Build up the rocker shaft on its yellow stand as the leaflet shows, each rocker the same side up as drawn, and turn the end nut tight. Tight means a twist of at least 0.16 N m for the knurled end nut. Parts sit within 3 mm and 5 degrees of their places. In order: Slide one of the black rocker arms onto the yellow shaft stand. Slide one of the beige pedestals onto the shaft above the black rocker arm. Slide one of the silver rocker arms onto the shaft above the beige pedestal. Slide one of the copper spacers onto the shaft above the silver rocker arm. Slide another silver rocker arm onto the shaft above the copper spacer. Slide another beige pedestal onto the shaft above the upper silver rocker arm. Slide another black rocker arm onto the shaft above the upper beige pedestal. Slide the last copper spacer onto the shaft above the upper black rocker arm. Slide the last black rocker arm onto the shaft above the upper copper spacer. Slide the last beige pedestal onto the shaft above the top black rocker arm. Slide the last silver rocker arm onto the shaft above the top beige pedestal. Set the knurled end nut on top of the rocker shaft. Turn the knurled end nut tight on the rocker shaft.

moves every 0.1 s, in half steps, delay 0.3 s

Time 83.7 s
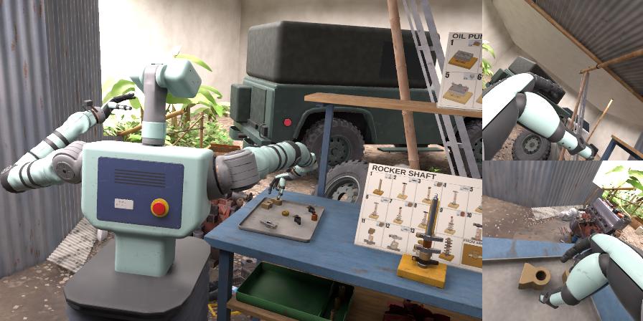C515 R543647654467592480450501586034t513507605i513572605m506536563e544585580 L398555635599485508513537408081t513510603i518411604m503411605e323613562

R490504494t500501500i500498500
R482514491t500505500i500494500
R478526489
R478536491i500495500
R486534492t500504500i500495500
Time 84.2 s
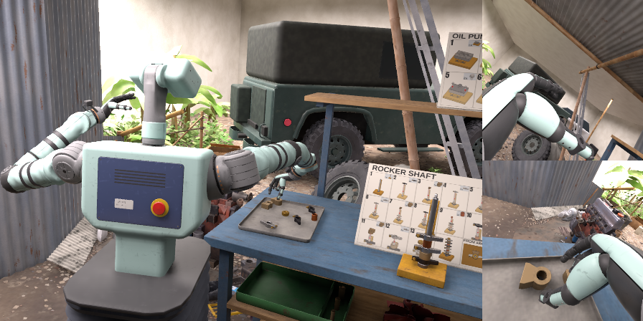C515 R542648653467592480450501586034t513507605i513572605m506536563e545584580 L398555635599485508513537408081t513510603i518411604m503411605e323613562

R495522496i500495500
R500510496t500504500i500496500
Rt500504500i500495500
Rt500504500i500496500
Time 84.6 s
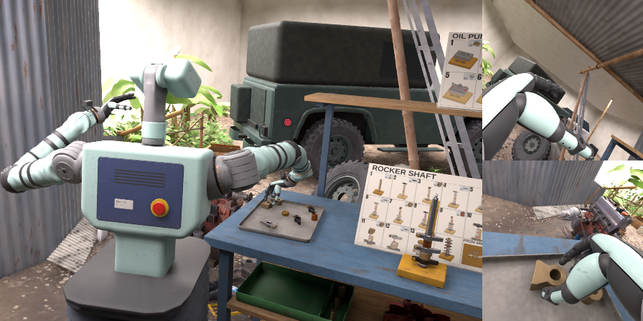C515 R538656652467592480450501586026t513512605i513565605m506536563e544585580 L398555635599485508513537408081t513510603i518411604m503411605e323613562

R499496497t499504500i500496500
Rt499505500i500496500
Rt500506499i501495499
Rt501518495i502482495m500500498
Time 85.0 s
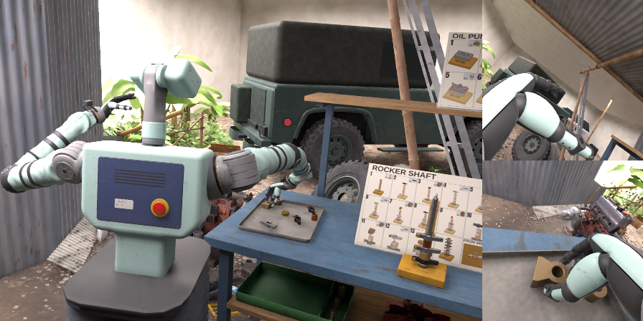C515 R538657652467592480450500586019t513516605i513560605m506536563e544587580 L398555635599485508513537408081t513510603i518411604m503411605e323613562

Rt503530489i504471488m500500497
Rt504533486i505468485
Rt504534486i505467484m500500497
R500494496t504533486m500500497
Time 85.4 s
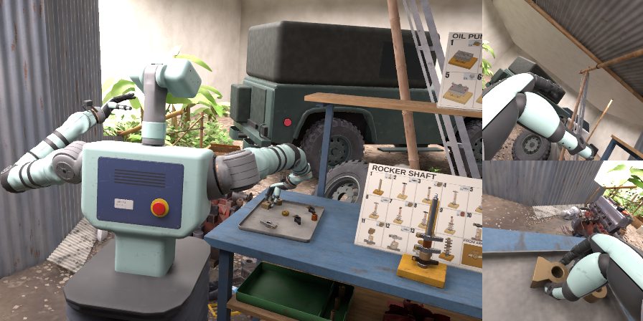C515 R538657652467592480450501586015t513519605i513558605m506536562e544587580 L398555635599485508513537408081t513510603i518411604m503411605e323613562

R500488496
R502480494m500500497
R507464488502502501500
R517452479504510501500e533442474
